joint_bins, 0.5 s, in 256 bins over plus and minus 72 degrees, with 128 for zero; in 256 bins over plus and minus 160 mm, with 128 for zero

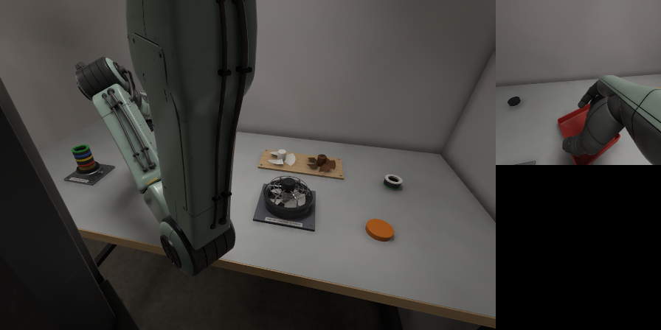R joints -87 0 131 -33 -93 81, 209 472 1005, -4 55 -83, 100 7 0, 47, tips 20 11 149, 19 102 150, 8 52 90, -13 48 80. Torso joints 686. Base. Camera -69 -213 1312, 62 57 -54, 69 -73 1

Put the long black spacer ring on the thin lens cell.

147 118 139 123 122 132 105 128 128 128 128 128 128 128 128 128 128 128 128 128 128 128 128
